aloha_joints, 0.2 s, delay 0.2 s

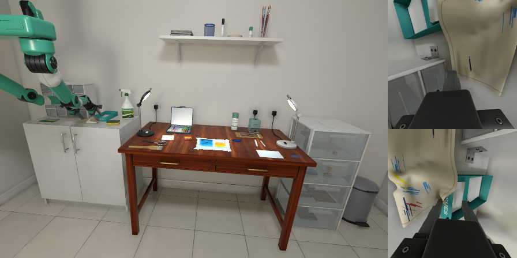R joints -15 39 50 -15 -47 -68, 603 -83 87, 69 -1 -72, 72 -1 69, 45. L joints -15 42 40 -15 -42 -68, 608 85 73, 68 0 -73, -73 0 -68, 0. Torso joints 271. Base. Camera -878 -999 517, 95 7 -31, 8 -100 4
[-0.255, 0.738, 0.706, -0.263, -0.733, -1.186, 0.00, -0.267, 0.677, 0.871, -0.265, -0.819, -1.186, 0.56, 0.271, 0.000, 0.000, 0.000]

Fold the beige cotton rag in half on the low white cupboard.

[-0.245, 0.773, 0.623, -0.255, -0.705, -1.192, 0.00, -0.264, 0.699, 0.812, -0.262, -0.800, -1.182, 0.56, 0.271, 0.000, 0.000, 0.000]
